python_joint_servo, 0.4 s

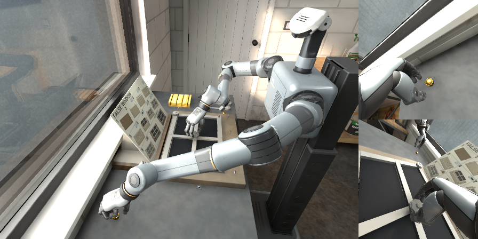R joints 53 55 -71 129 37 -59 50, 473 8 41, 1 2 -100, 74 68 2, 34, tips 16 19 123, 26 69 125, 6 70 124, -14 43 57. L joints 80 69 -109 69 80 -27 49, 720 474 26, 2 0 -100, -97 -26 -2, 33, tips 17 -22 123, 26 -72 125, 6 -71 125, -13 -40 67. Torso joints 671. Base. Camera 437 861 718, 12 -81 -57, -99 -13 -1
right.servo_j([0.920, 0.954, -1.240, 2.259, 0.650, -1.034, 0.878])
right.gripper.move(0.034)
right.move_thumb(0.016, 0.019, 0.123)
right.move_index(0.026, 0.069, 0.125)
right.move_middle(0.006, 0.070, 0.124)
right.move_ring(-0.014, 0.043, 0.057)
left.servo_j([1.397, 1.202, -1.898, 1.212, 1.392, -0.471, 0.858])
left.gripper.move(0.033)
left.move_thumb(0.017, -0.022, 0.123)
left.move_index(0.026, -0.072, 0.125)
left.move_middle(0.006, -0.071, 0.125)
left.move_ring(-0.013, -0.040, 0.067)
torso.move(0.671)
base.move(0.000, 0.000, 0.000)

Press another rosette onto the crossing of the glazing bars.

right.servo_j([0.902, 0.946, -1.252, 2.244, 0.625, -1.021, 0.876])
right.gripper.move(0.020)
right.move_thumb(0.018, 0.032, 0.121)
right.move_index(0.025, 0.063, 0.123)
right.move_middle(0.006, 0.065, 0.123)
right.move_ring(-0.013, 0.043, 0.056)
left.move_index(0.025, -0.071, 0.125)
left.move_middle(0.006, -0.072, 0.125)
